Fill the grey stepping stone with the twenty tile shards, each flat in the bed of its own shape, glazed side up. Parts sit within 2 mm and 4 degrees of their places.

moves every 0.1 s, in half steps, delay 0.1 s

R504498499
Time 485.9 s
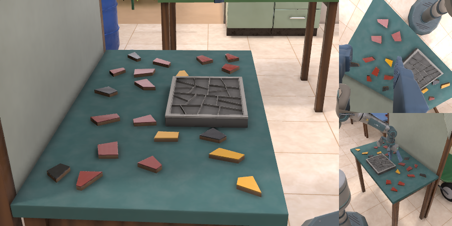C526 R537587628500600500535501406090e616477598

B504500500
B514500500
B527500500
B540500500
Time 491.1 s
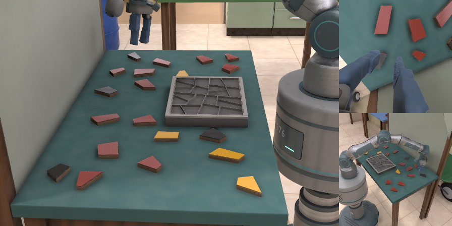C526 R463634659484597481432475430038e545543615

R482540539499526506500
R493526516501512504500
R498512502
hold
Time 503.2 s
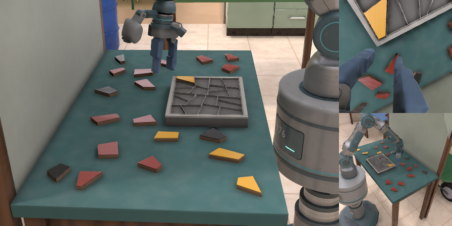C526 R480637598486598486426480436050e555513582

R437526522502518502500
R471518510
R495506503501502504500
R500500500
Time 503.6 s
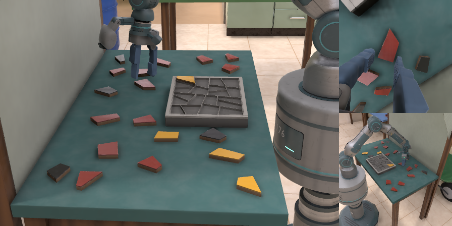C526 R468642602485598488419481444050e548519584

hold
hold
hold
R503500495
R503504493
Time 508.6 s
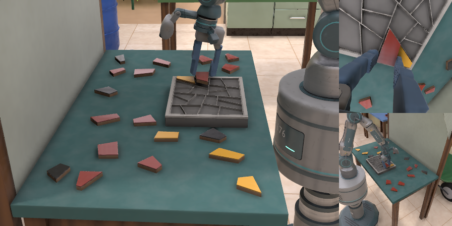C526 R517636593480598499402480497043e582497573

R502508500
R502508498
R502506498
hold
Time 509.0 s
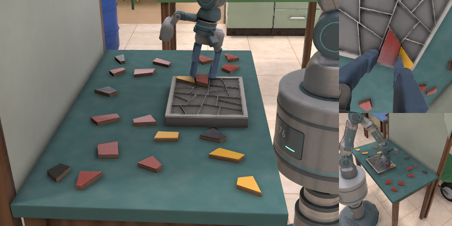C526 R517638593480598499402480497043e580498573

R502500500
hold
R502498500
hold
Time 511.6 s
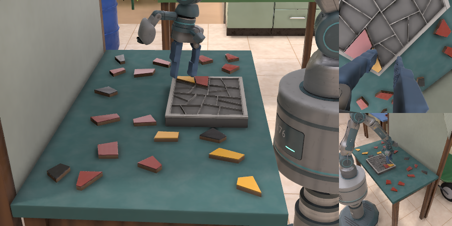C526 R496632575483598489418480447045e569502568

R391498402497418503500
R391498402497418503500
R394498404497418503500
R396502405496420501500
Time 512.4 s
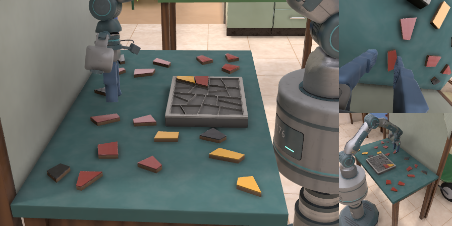C526 R453636538504598478510478403045e534530555

R475526477497480503500
R490520490498490502500
R499510496
hold
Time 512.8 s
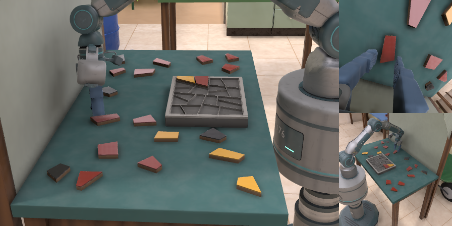C526 R448642534506597478524477406045e530536554

hold
R502496500
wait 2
R503500497
R503502495
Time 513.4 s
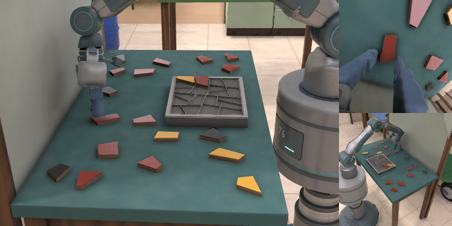C526 R448642533505597478523477406045e530536554

R504504491
R505506493
R505508497
R504510499
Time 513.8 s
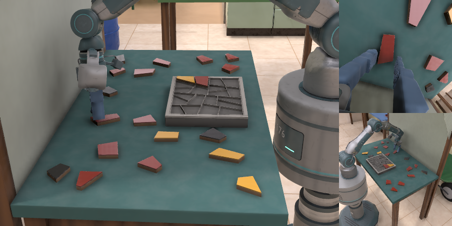C526 R449644532505597478523477405045e530537553

R502510500
R502508500
R502504500
R504504499
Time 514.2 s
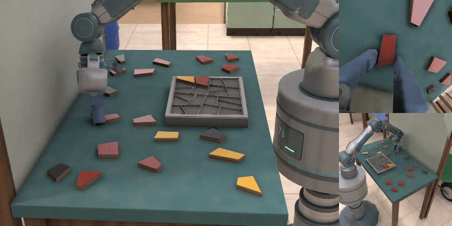C526 R449646532505597478523477406045e529538553

R504504499
R502504500
R502504500500500500500
R502498500
hold
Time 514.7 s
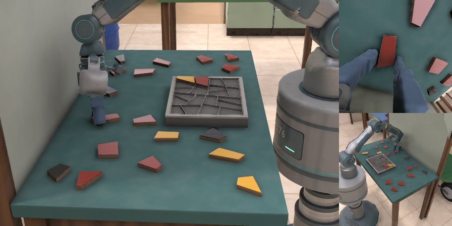C526 R449647532505597478523478405044e529538553

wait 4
R502496500
hold
hold
R502496498500500500488
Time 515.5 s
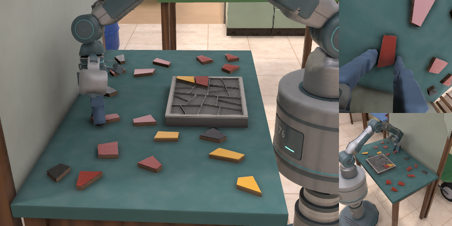C526 R449647532505597478523477405045e529538553

hold
hold
hold
hold
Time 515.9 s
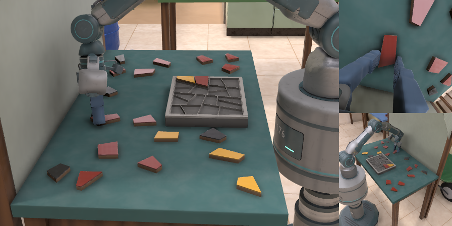C526 R449646532506597478523477406037e529538553

hold
R504496499500500500495
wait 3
R504486501500498500500
R513474501500496500500
R534458507500490500500
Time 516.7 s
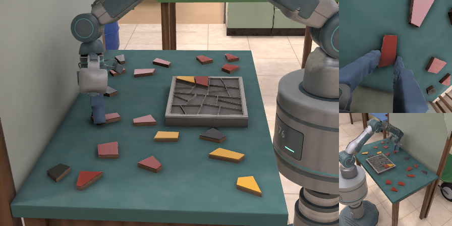C526 R449644533506597478525477406037e530537553

R562448511500480500500
R592444519500468500500
R618450524500460500500
R634466527502456498500
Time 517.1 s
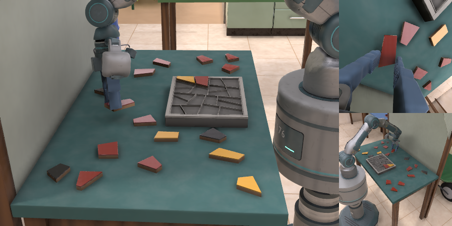C526 R467634536509597479544477413037e542521555

R641480527502454498500
R641492529502452498500
R642496531502450498500
R637498530501452496500
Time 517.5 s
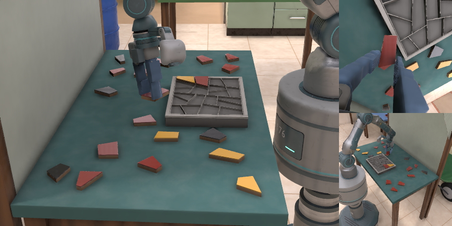C526 R495632543515598484570478432037e558508557

R629500528501456496500
R607508522500464498500
R579512516500474498500
R547514510502484498500
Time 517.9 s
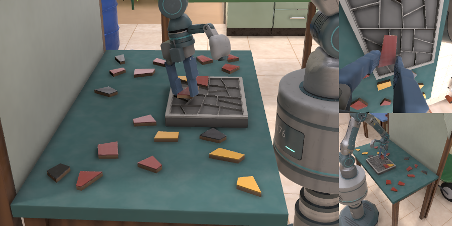C526 R517634547519597488585477453037e569502558

R522510506502492498500
R508506500
hold
hold
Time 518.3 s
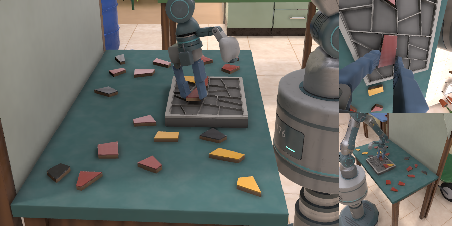C526 R520636548521597490587477456037e569502558

hold
R502500500
R502504500
R502508500
R502508500
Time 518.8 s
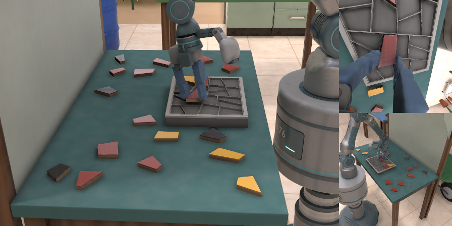C526 R520637548521597490587477456037e568502558

R502508500
R502506500
hold
hold
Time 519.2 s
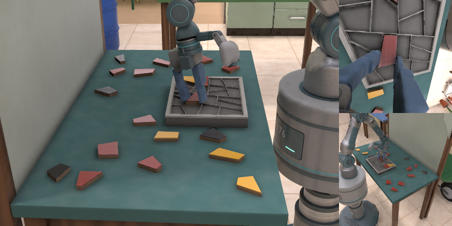C526 R520639548521597490587477456037e567503558

R502498500
hold
hold
R502498500500500500510
R502498500500500500505
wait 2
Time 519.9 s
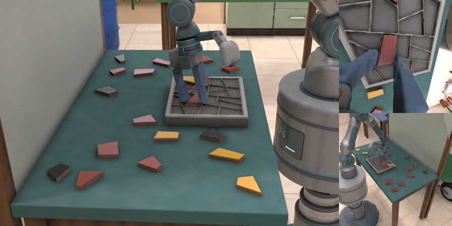C526 R520638548520597490587477456046e567503557

hold
hold
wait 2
R502492500
R502482500
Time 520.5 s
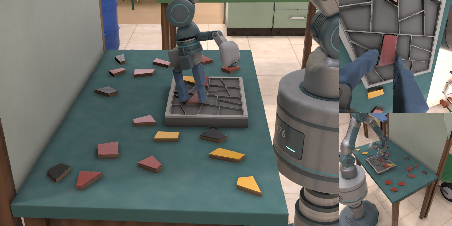C526 R520638548521597490587477456042e567503557

R499472494
R494466483500496502523
R483474457500492502500
R471486431500488502500
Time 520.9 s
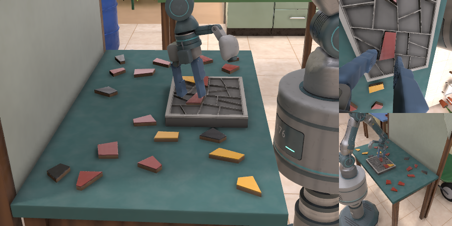C526 R518633544520598490588478458065e570501556

R461498412501486504500
R457504403501484504500
R459514402501482504500
R460526406501484504500
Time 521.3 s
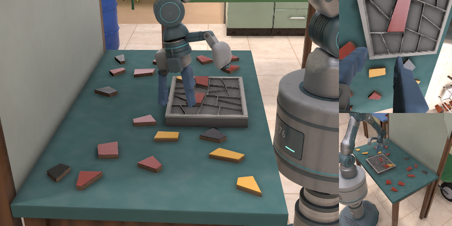C526 R509634525519598494593480468065e563506546

R466534427499488504500
R477536450498492502500
R491530475498496502500
R498520492
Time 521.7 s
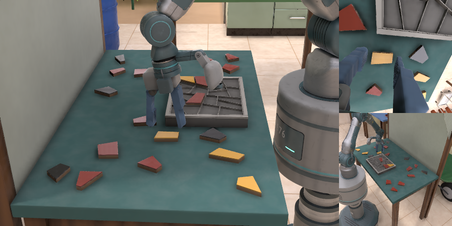C526 R503641513518598496595481474065e556512539

R502508500
hold
R500498502
hold
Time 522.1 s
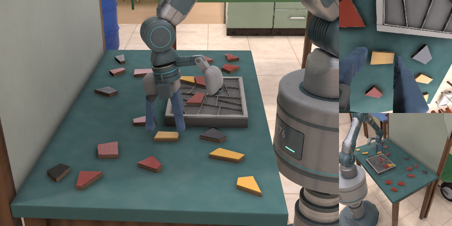C526 R503642513518598495595482474065e556512539

hold
hold
hold
R502498502
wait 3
R502498498
R501500494500498500500
R502502491
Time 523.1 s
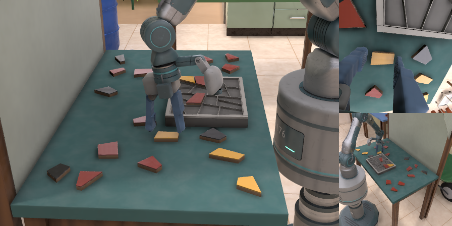C526 R503643513517598495595482474065e555512538

R502504489
R504504489
R503504493
R502506498
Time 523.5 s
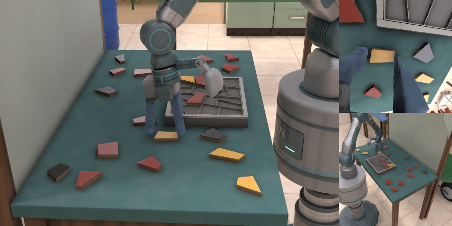C526 R504644510518598496595482475065e555513537

R500508502
R502510502
R502508502
R502506500
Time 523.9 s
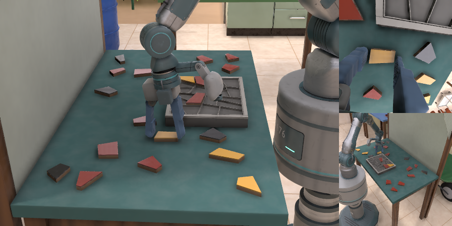C526 R504646510518598496595482475065e554514537

R502504500
R502504500
R502506502
R502498502
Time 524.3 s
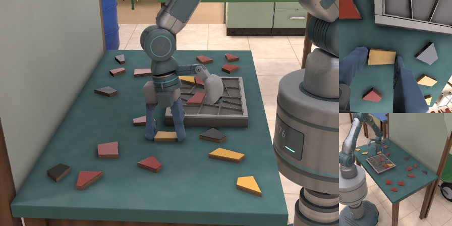C526 R503647510517598496595482475065e553515536

hold
hold
hold
hold
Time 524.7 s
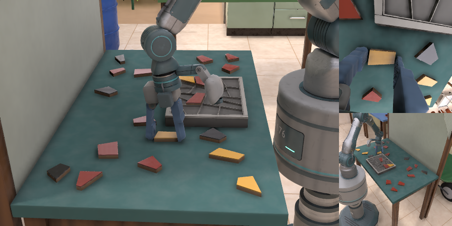C526 R504647510517598496595482475065e553515536

hold
R500494502
R500492502
hold
R502496500500500500488
hold
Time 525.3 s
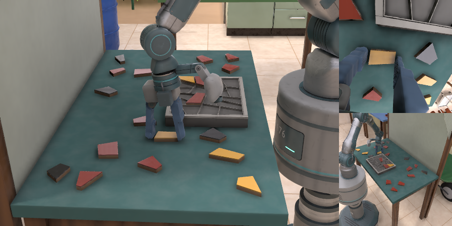C526 R503647511518598496595482475065e553514537

hold
hold
hold
R502498502500500500495
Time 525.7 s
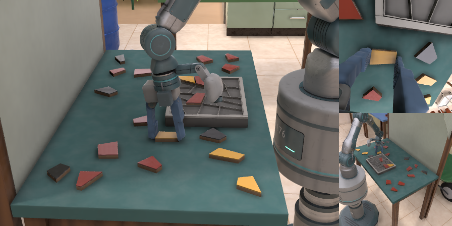C526 R503646510518598496595482475057e553514537

hold
hold
R502486500
R503474503500496500500
R510458518500484502500
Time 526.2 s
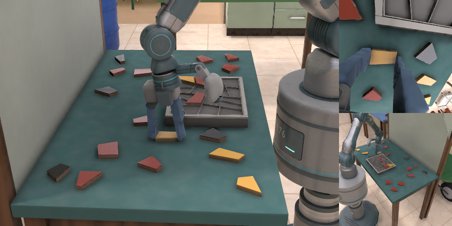C526 R503645510518598496595482475057e555513537

R523450542500468502500
R540444573499444504500
R554450601499422504500
R564466617499410506500
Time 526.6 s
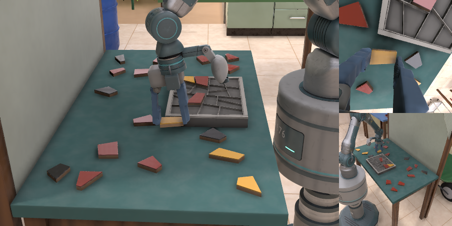C526 R509635521516599500599484505057e566504544

R567482623499404506500
R567494625499400506500
R567500621499402504500
R557508604499416504500
